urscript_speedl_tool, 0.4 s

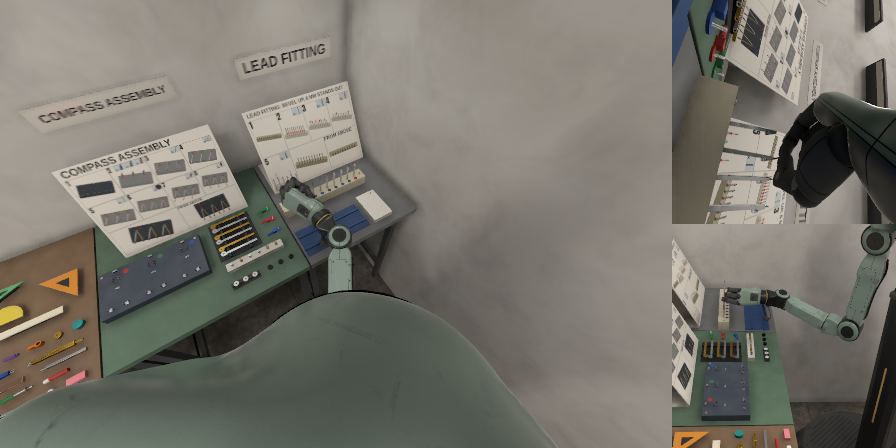R -134 611 576, -11 12 99, -92 -39 -6, 0, tips 22 49 129, 26 62 130, 8 53 80, -14 51 71. Base. Head 14 56. Camera 1532, 0 83 56, 100 0 0

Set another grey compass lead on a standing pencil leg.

speedl(in_tool([0.000, 0.005, -0.001, 0.00, 0.00, 0.00]), a=5)
rq_move(254)
set_thumb([0.000, 0.000, 0.000])
set_index([0.000, 0.000, 0.000])
set_middle([0.000, 0.000, 0.000])
set_ring([0.000, 0.000, 0.000])
set_base([0.000, 0.000, 0.000])
set_head([0.00, 0.00])
